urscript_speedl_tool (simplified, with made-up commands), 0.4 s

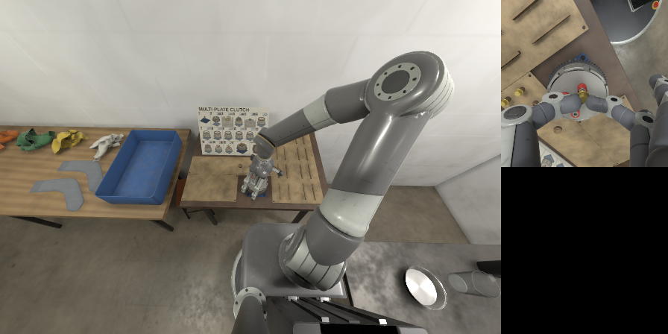R 50 748 407, -4 100 -6, -60 -7 -80, 5, tips 0 -16 158, 30 100 174, 0 12 160, -30 100 174. Camera 874, 0 84 55, 100 0 0

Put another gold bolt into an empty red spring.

speedl(in_tool([0.000, -0.002, 0.018, 0.00, 0.00, 0.00]), a=5)
rq_move(255)
set_thumb([0.000, 0.000, 0.000])
set_index([0.000, 0.000, 0.000])
set_middle([0.000, 0.000, 0.000])
set_ring([0.000, 0.000, 0.000])
